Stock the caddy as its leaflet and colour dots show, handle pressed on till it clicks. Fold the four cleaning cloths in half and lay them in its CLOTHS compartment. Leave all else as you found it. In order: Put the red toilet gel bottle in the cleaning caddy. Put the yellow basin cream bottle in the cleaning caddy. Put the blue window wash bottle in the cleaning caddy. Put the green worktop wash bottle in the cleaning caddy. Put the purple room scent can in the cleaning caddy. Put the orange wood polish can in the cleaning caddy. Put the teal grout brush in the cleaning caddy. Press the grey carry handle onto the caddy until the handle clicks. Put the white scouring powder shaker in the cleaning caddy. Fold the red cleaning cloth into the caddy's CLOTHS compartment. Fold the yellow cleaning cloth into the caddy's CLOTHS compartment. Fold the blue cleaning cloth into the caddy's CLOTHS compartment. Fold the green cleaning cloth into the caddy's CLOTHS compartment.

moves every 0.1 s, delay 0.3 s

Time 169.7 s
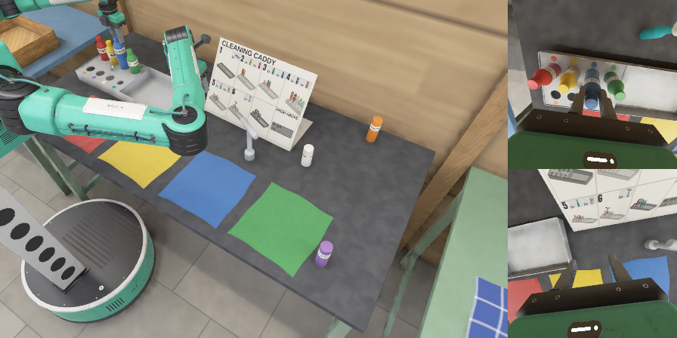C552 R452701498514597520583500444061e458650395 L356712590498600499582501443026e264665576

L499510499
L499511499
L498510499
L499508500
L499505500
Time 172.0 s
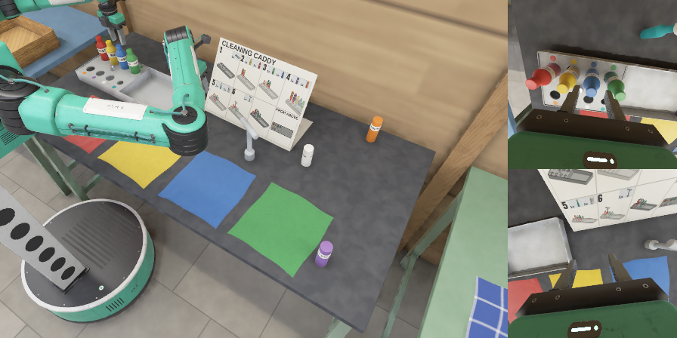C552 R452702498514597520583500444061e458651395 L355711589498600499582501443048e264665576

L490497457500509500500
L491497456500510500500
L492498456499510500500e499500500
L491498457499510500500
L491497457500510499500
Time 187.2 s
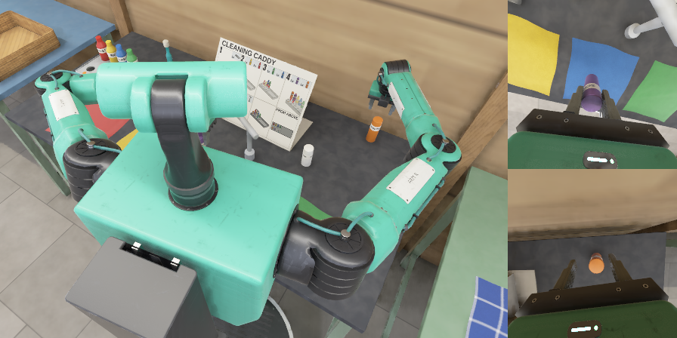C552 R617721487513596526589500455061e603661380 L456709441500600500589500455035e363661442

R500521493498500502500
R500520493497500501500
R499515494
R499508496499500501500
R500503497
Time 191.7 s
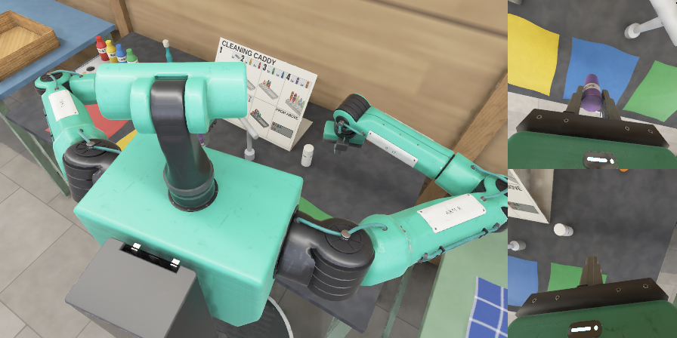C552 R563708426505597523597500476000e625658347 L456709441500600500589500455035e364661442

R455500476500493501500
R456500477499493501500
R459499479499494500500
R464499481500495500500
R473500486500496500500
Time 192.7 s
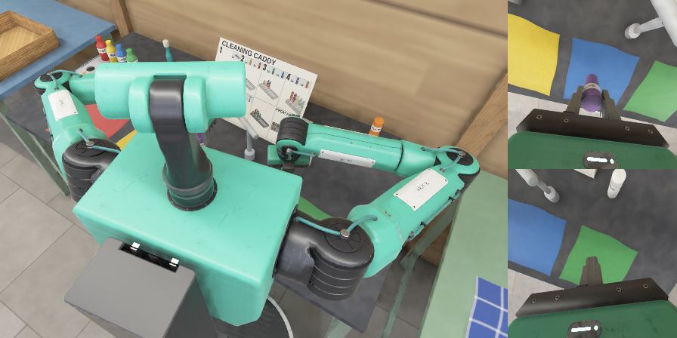C552 R523708407501597523600500497000e611662370 L456709441500600500589500455035e364661442

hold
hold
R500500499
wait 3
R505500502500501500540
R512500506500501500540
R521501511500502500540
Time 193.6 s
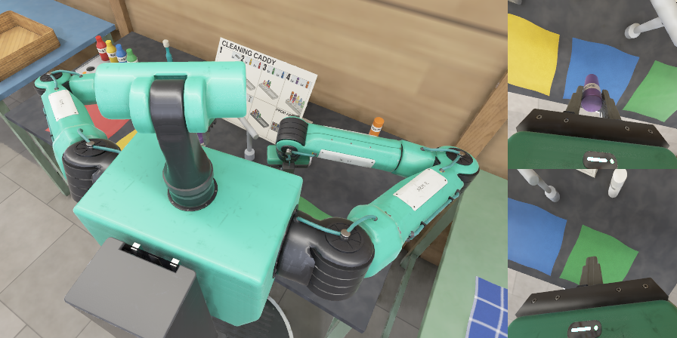C552 R523709407501597523600500497000e611662371 L456709441500600500589500455035e364661442

R529502516500504500540
R535502520500505501524
R538502522500505501500
R539503522500505500500
R539503522500505500500
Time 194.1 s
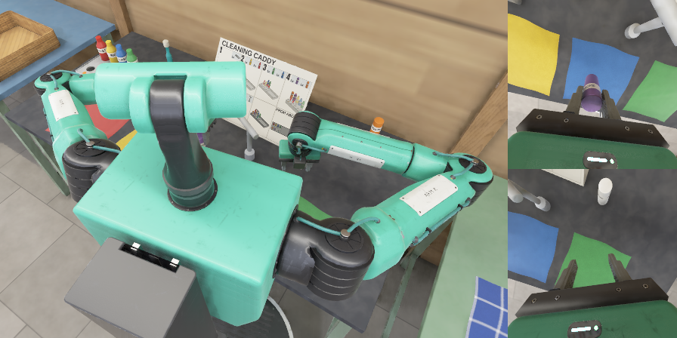C552 R533709413502597522600500492064e615661365 L456709441500600500589500455035e363661442

R539502523500505500500
R539502523500505499500
R538502523500506499500
R538502523500506500500
R539503523500505500500
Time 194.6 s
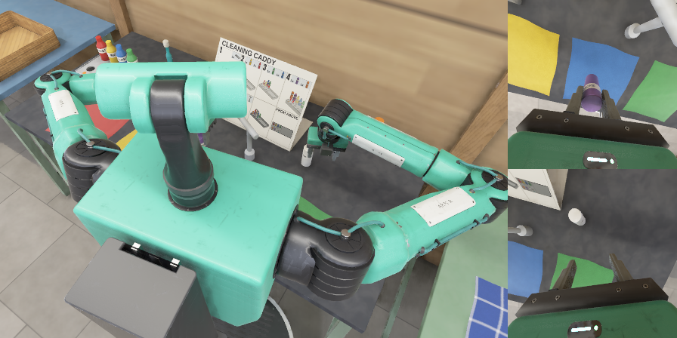C552 R555711426503598521598501483064e622660353 L456709441500600500589500455035e363661442

R538503524500505500500
R536503526500505500500
R534504528500505499500
R532505530500504499500
R530506532501504500500
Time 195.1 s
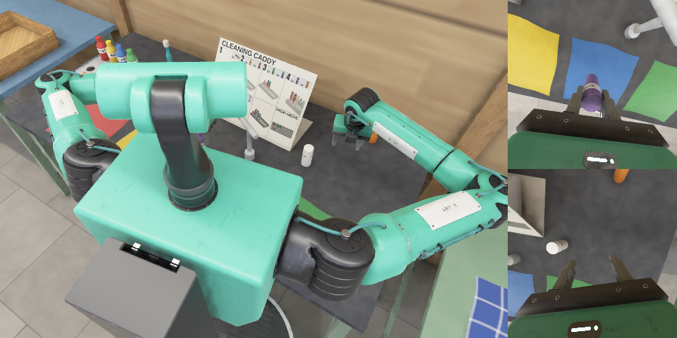C552 R577713439505598520596501473064e624659350 L456709441500600500589500455035e363661442

R528506533501504500500
R528506533500504499500
R528506534500504499500
R528506534500504500500
R528506534501504500500
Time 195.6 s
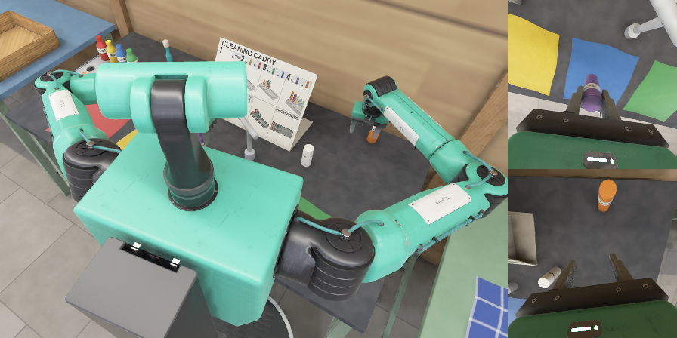C552 R595717456506598518594501465064e620660357 L456709441500600500589500455035e363661442

R528505534501504499500
R526504531500504499500
R522503527500503499500
R516502520501502499500
R509501512501502499500
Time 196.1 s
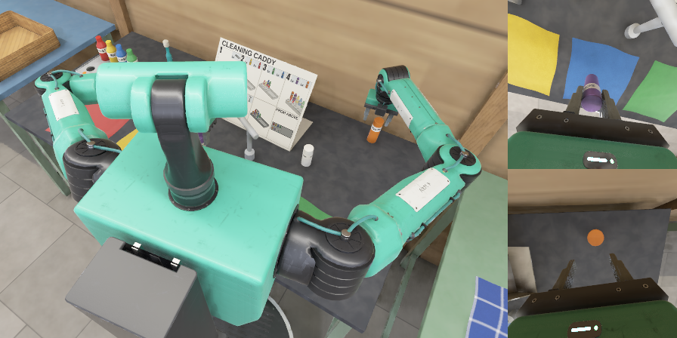C552 R611721475507598517591501458064e611661371 L456709441500600500589500455035e363661442

R504499505
hold
hold
hold
hold
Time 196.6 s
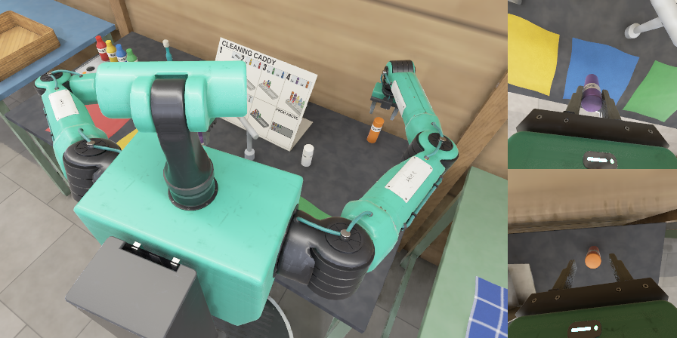C552 R618722483508598517589500455064e602661381 L456709441500600500589500455035e363661442

hold
R499499498
hold
R499499498
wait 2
R500503498
R500508498
R499515499
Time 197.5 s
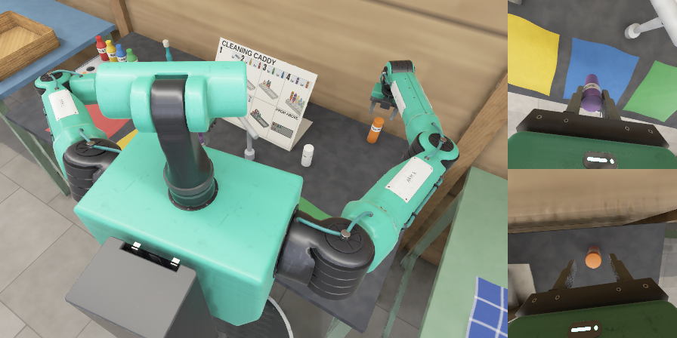C552 R617722483508598517589500455064e602661381 L456709441500600500589500455035e363661442

R499520499
R500523498
R500522498
R500516498
R499510498
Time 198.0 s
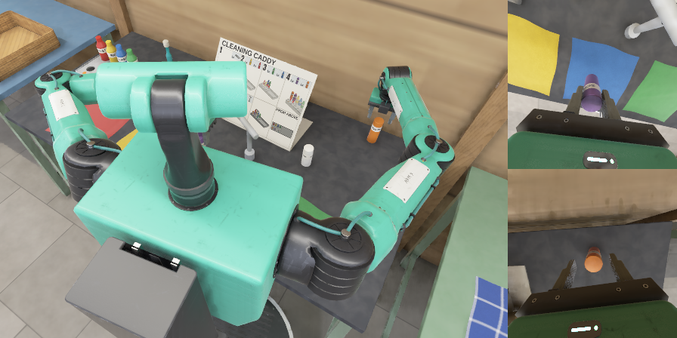C552 R617729483508598517589500455064e601664381 L456709441500600500589500455035e363661442

R499504498
hold
hold
hold
hold
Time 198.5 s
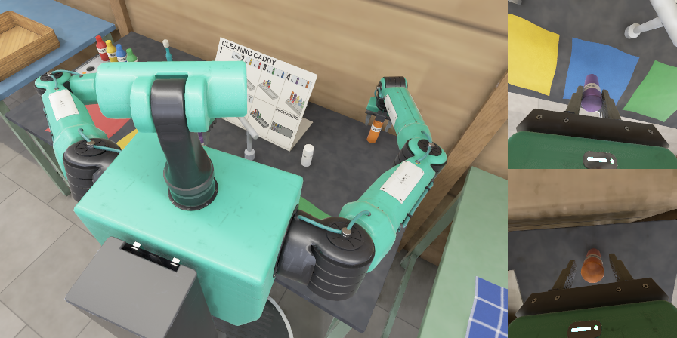C552 R617737482508598517589500455064e599668382 L456709441500600500589500455035e363661442

R500499499501500500460
R500499499501500500460
R500499498500500500460
R499499498500500500465
hold
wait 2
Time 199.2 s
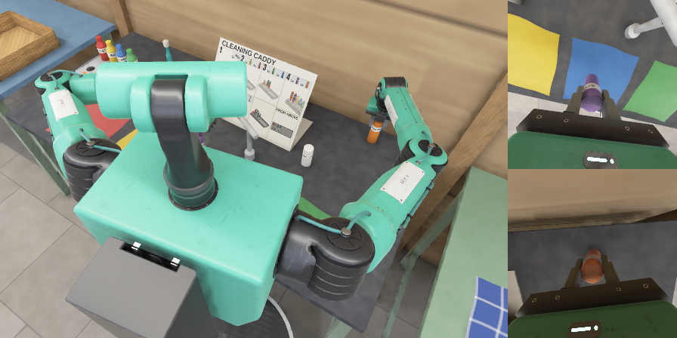C552 R617737483508598517589500455035e599668382 L456709441500600500589500455035e363661442

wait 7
R500497498
R500496498
R500493499
R499491499
R499490499
R500490498
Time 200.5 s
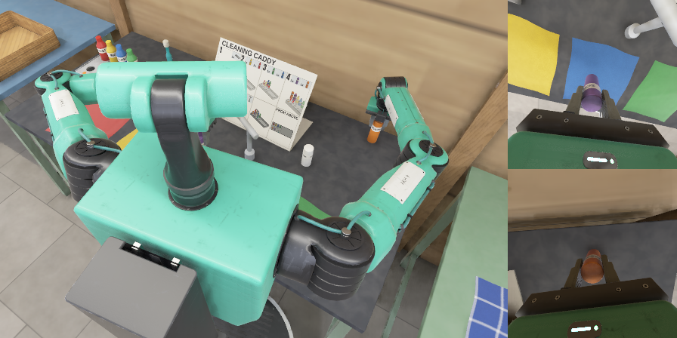C552 R617737482508598517589500455035e600667381 L456709441500600500589500455035e363661442

R500492498
R500495498
hold
hold
R500498499
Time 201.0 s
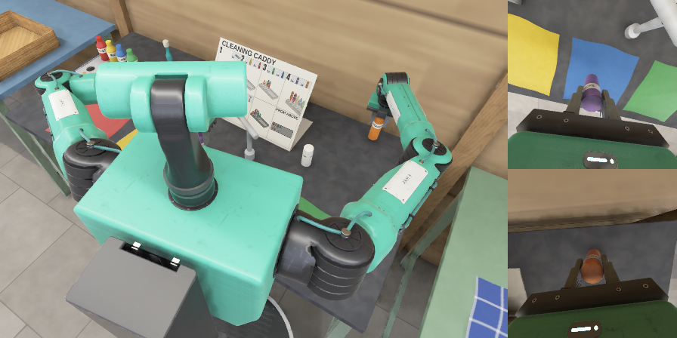C552 R617733482508598517589500455035e601665381 L456709441500600500589500455035e363661442

hold
R499497498
R498493496
R497488493
R494479489
R490472485500499500500
R485471478
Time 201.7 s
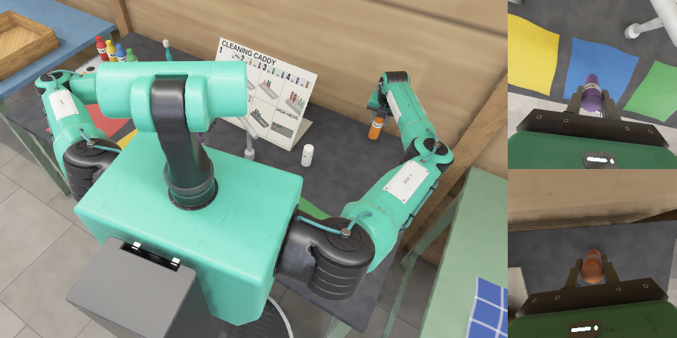C552 R617731482508598517589500455035e602665380 L456709441500600500589500455035e363661442

R480474472499498500500
R475482468499497501500
R472490465500497501500
R471494464500496501500
R471495463499496501500
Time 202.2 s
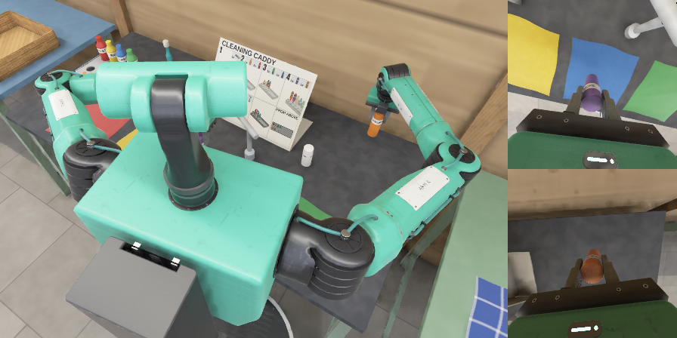C552 R610718473509598518590500456035e612659370 L456709441500600500589500455035e363661442

R471496464499496501500
R471496464499496500500
R471496464499496500500
R471496464499496501500
R471496464499496501500
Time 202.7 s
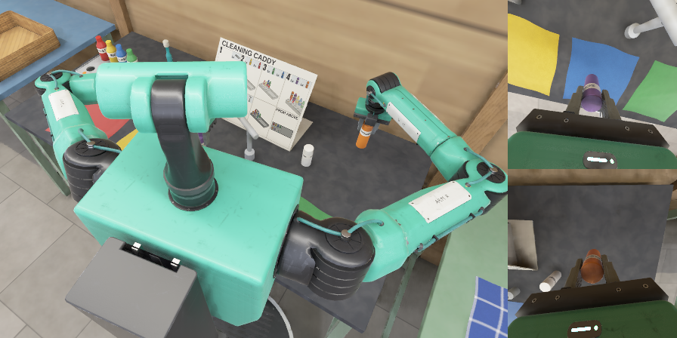C552 R594714454507598519593500463035e621659356 L456709441500600500589500455035e363661442

R470495465500497500500
R467496467500496500500
R465498469499495501500
R462499473499494501500
R460499476499494500500e496501510
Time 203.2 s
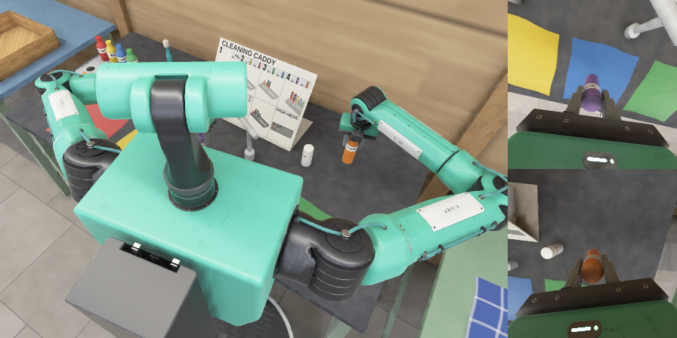C552 R578712436506598519595500469035e625658348 L456709441500600500589500455035e363661442

R459499478499494500500e493499516
R460499479500494500500e492503516
R459499478500494500500e490507518
R459499478500494501500e488506520
R460499479500493501500
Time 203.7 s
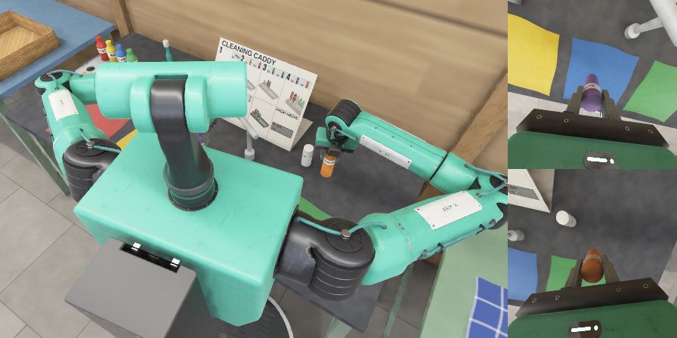C552 R557712422504598519598500479035e624659350 L456709441500600500589500455035e364661442

R461499479500493500500
R463499480500494500500
R467499483499495500500
R476499487499497500500
R485499491500498500500
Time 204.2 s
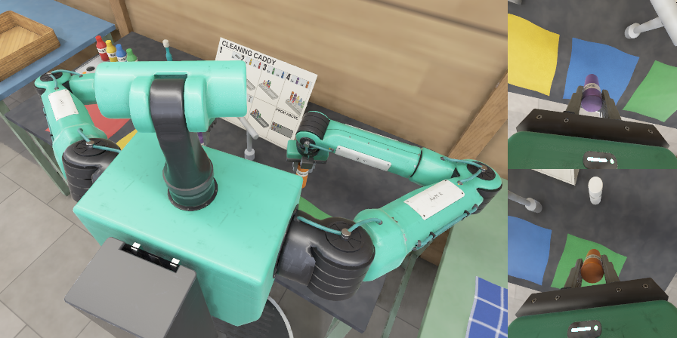C552 R535712412502598520600500491035e617662362 L456709441500600500589500455035e364661442

R493499495
hold
hold
hold
hold
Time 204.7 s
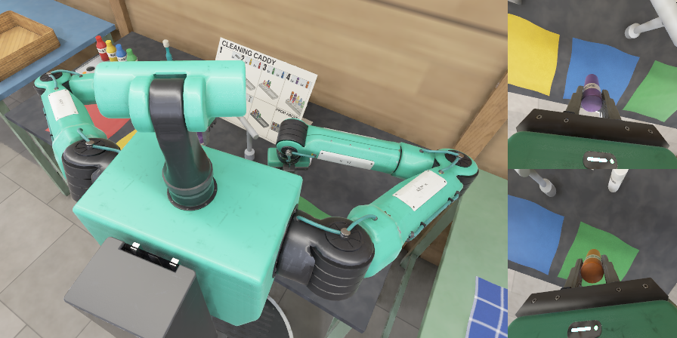C552 R523712406501598519600500497035e611664370 L456709441500600500589500455035e364661442

hold
R501499499
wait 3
B500501500
B501505500
B502510500
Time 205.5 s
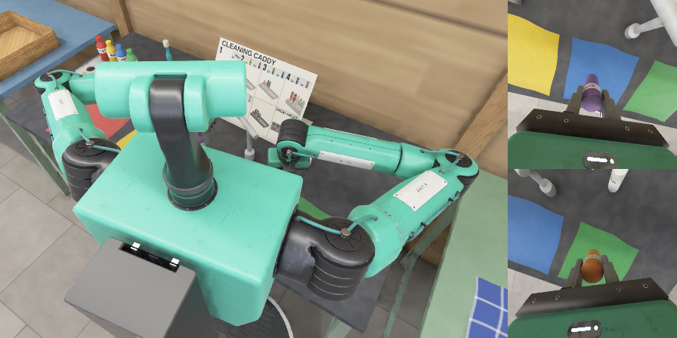C552 R523712406501598519600500497035e611664370 L456709441500600500589500455035e363661442

B502516499
B503522499
B504527500
B505532500
B505537499
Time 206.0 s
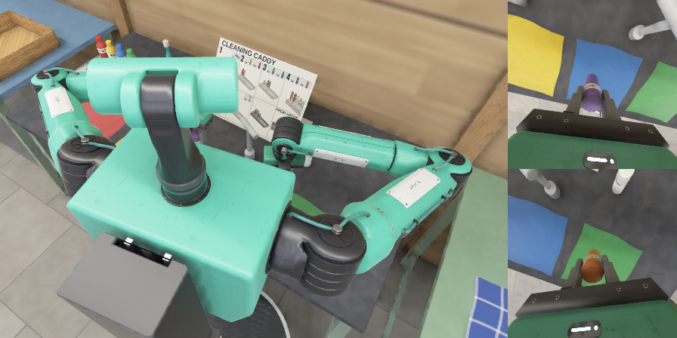C552 R519712409500598519600500497035e608664372 L452709444500600500589500455035e360661444

B506541498
B507545499
B507550499
B507554499
B508558499
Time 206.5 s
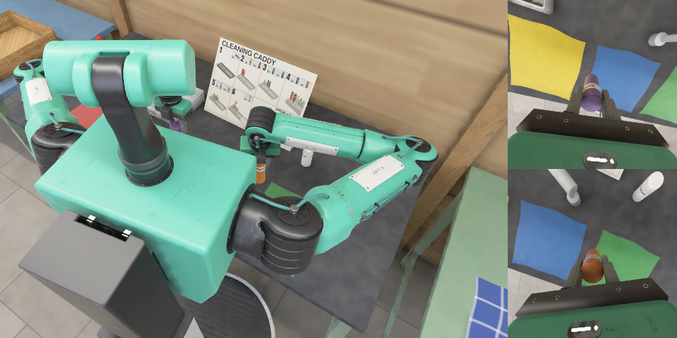C552 R502712419501598519600500497035e592664381 L435709454500600500589500454035e344661454

B509561498
B510563498
B510566499
B510568499
R499499499 B510570498
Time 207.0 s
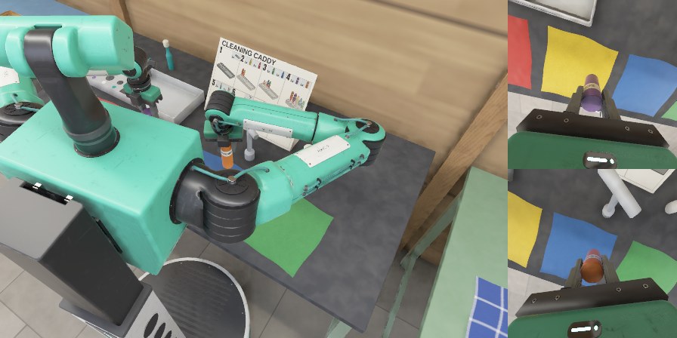C552 R475712435501598519600500496035e565664396 L409709470500600500589500454035e319661470

B510571498
B510572498
B511572498
B511572498
B510572499
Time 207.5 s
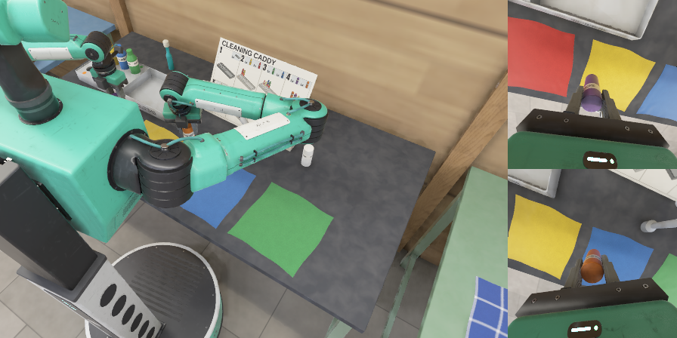C552 R443712455501598519600500495035e533664415 L376709491500600500588500453035e287661491

B510571499
B510570498
B510568498
B510566498
B510563499
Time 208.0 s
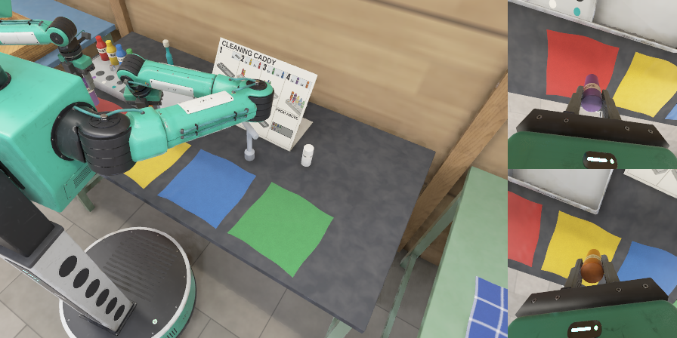C552 R409712476501598519600500495035e499664435 L343709512501600500588499453035e253661513

B509561499
B508558498
B508554498
B507550499
B506545499
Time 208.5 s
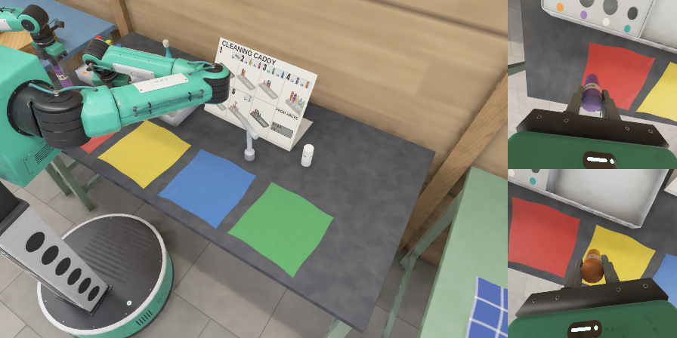C552 R379712495501598519600500494035e469664454 L313709531500600500588499452035e223661533

B506541499
B506537499
B505532499
B504526500
B503521500
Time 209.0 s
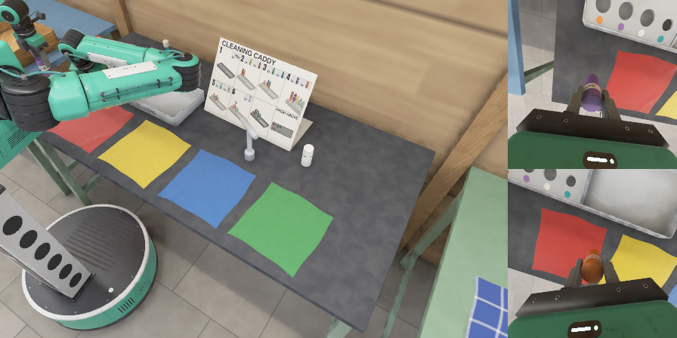C552 R358712508501598519600500494035e446664468 L292709545500600500588499452035e201661548

B502516499
B501511499
hold
hold
hold
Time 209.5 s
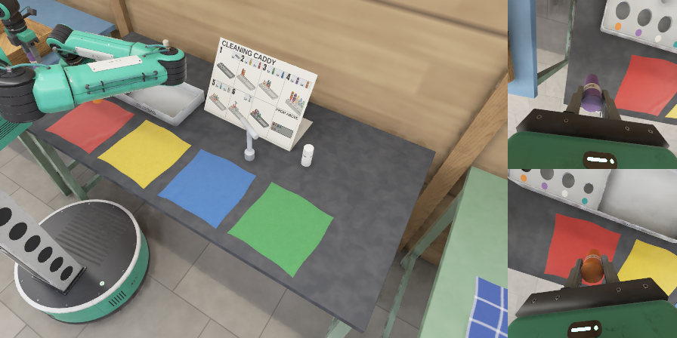C552 R348712515501598519600500493035e435664475 L282709552501600500587499452035e190661556

hold
hold
L504500502
L511500505
L520501509500501500500
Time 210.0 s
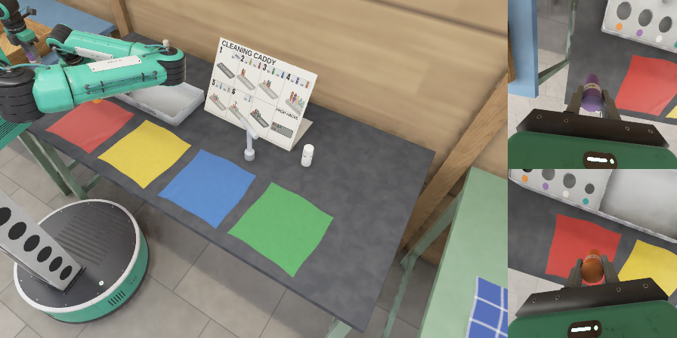C552 R348712515501598519600500493035e434664475 L282709552500600500587500452035e189661556

L528502513
L533503516501501500500
L536503518501502500500
L537503519
L537503519
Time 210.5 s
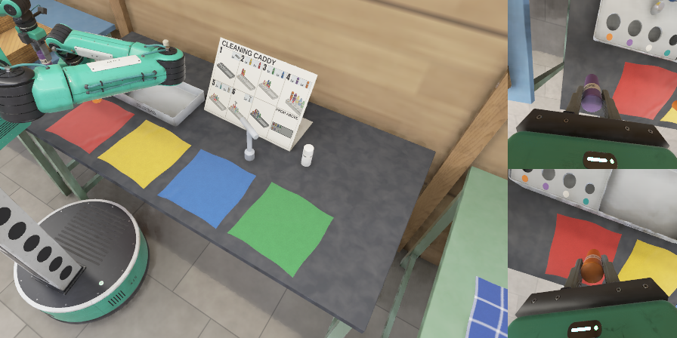C552 R348712515501598519600500493035e434664475 L292710557500600499587499451035e197662560

L537503518501501499500
L537502519501502499500e537500509
L537502519501502500500e537499508
L535504518e538500506
L531508516500501500500
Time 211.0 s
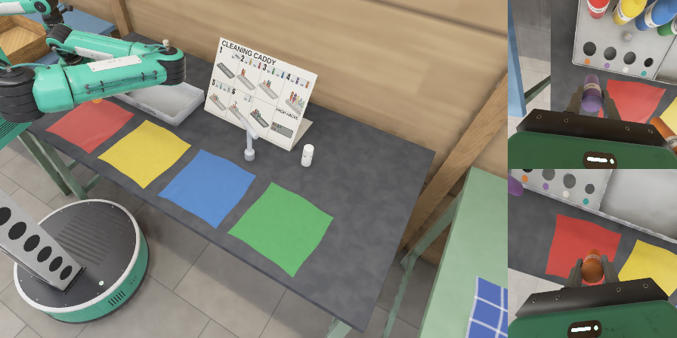C552 R348712515501598519600500493035e434664475 L312713567500600500586500448035e218665567

L524511513500501499500
L513513507
L504511501
L499506499
hold
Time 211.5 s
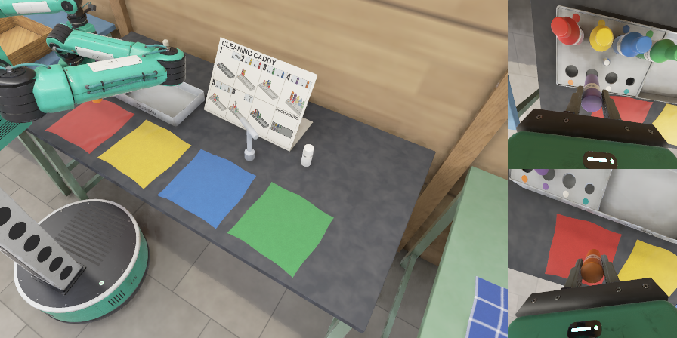C552 R348712515501598519600500493035e434664475 L329717576500600499584499446035e236666569

hold
hold
L498501500
L497504500
L497505499
L498504499
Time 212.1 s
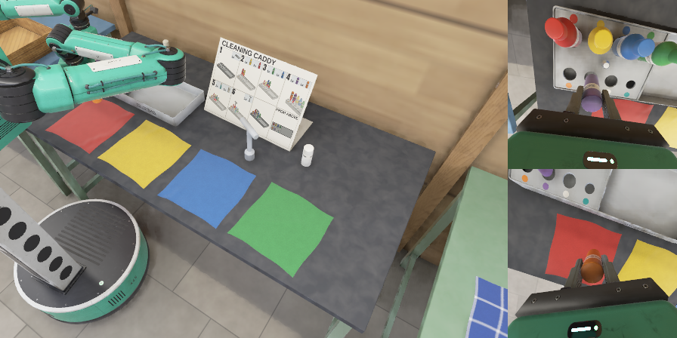C552 R348712515501598519600500493035e434664475 L329720577501600500584499446035e236668568

L499504499
L500504499
L500504499
L500505499
L500508499
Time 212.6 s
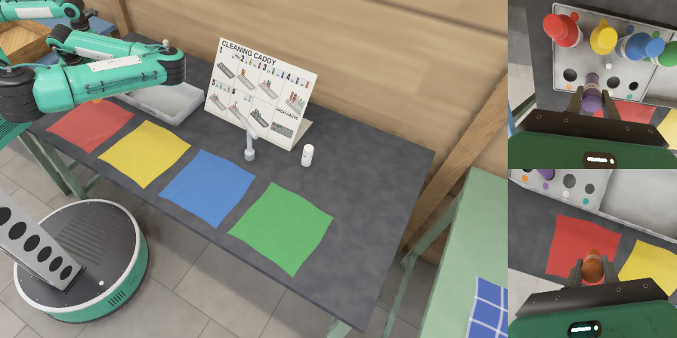C552 R348712515501598519600500493035e434664475 L328723577501600499584499446035e236669568

L499510499
L499511499
L499511499
L500510499
L500509499
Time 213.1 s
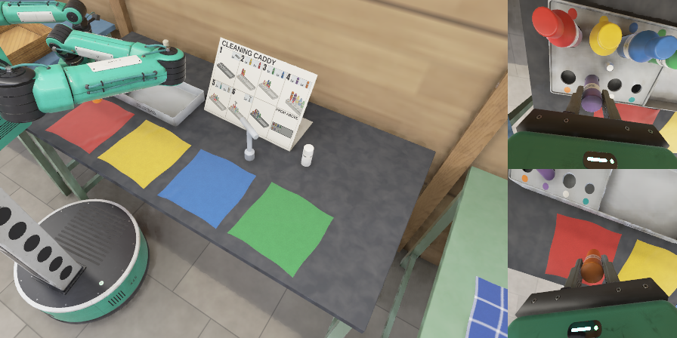C552 R348712515501598519600500493035e434664475 L329728577500600499584499446035e236672567

L500506499
L499504499
hold
hold
L499500499500500500521
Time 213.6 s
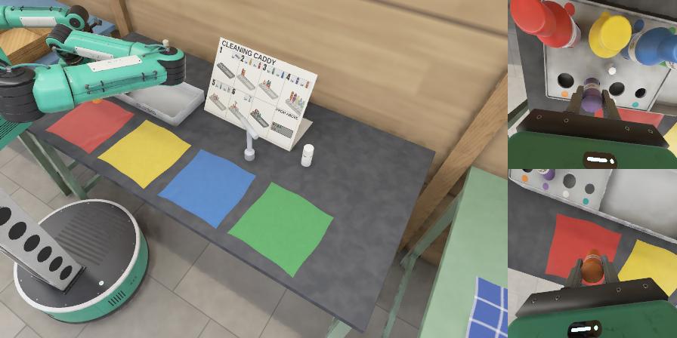C552 R348712515501598519600500493035e434664475 L329733577501600499584499446035e236674567

hold
hold
hold
hold
hold
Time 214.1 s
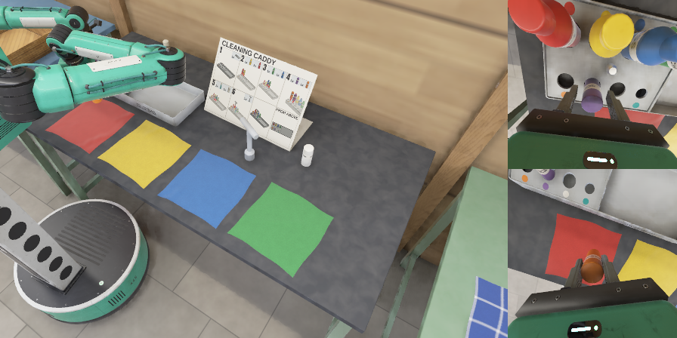C552 R348712515501598519600500493035e434664475 L329734577501600500584499446056e236675566

L500493499
L500485499
L500474500e502486504
L498466500e500482505
L489463501500501500500e492483504
L479466503500503500500e481485502
L466476506500504501500e470488499
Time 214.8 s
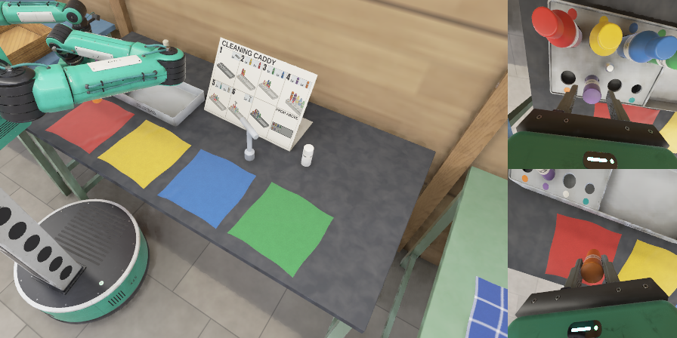C552 R348712515501598519600500493035e434664475 L329726577501600500584499446056e236671567

L457487507500505501500e463491496
L453493508500505500500
L453494508500505500500
L453494507500505501500
L453493508500505501500
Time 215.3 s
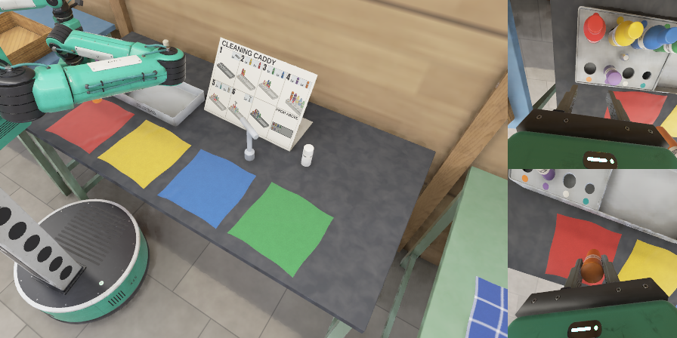C552 R348712515501598519600500493035e434664475 L312713580500600500581500441056e222664568

R496499503 L453493508500505500500
R490499508 L454493508500505500500
R483499516 L453494508500506501500e465490483
R477499523 L453494508500506501500e467489482
R471499528500501500500 L454493508500505501500e469491481
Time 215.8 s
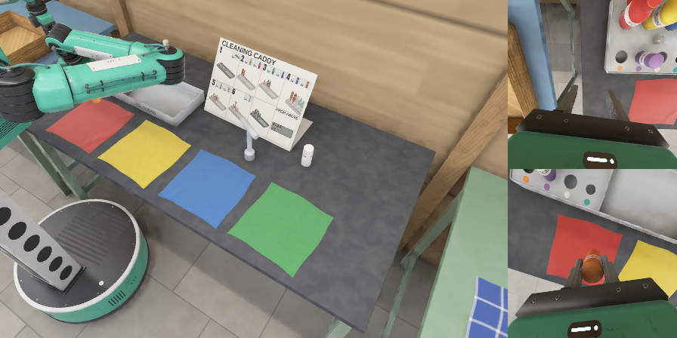C552 R346712516501598519600500493035e433664476 L286710586501600500574500433056e199660561

R468499530 L455493508500505500500e471492480
R467499531 L458494507500504500500e475493481
R467498531 L463494505500504501500e479493483
R468499531 L473495503500503501500
R469499531501501500500 L484496502500502500500
